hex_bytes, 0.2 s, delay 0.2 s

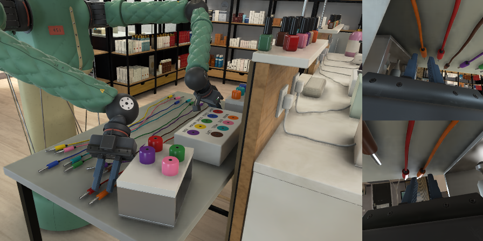R -167 397 527, -10 64 -76, 99 1 -12, 24. L 170 397 1088, 49 73 47, -68 -1 73, 24. Camera 425, 2 39 92, 100 -4 0

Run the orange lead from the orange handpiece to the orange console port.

8267F0818800800800C8281A806820800800800C82
